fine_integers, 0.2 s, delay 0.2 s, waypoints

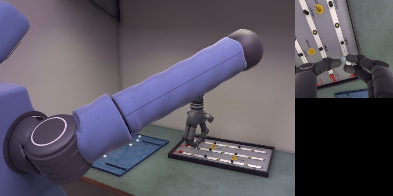R 819 -343 62, -1 1 -100, -93 36 1, 7, tips 0 -18 159, 15 14 161, -15 10 159. Base. Camera -411 -719 635, 86 44 -26, 44 -90 -3
81890,-34257,6232,17727,-25899,-140,745,0,-1787,15903,1517,1418,16070,-1517,997,15899,0,0,0

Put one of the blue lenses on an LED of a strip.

83426,-39176,6189,17563,-25951,56,0,0,-1601,15769,1517,1143,15961,-1517,1085,15943,0,-27,-1
